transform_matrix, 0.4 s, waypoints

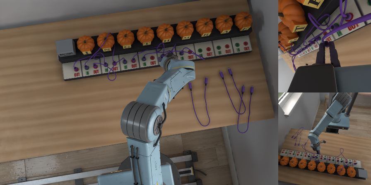R 629 -141 102, 52 27 -81, -35 -80 -48, 11. Base. Camera 334 7 1200, 15 -3 -99, -17 -99 0
matrix: 0.782 -0.350 0.516 0.629 -0.535 -0.802 0.265 -0.141 0.321 -0.483 -0.814 0.102; gripper: 0.011
base: 0.000 0.000 0.000

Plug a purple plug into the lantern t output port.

matrix: 0.699 -0.124 0.705 0.651 -0.233 -0.971 0.060 -0.113 0.676 -0.207 -0.707 0.097; gripper: 0.000
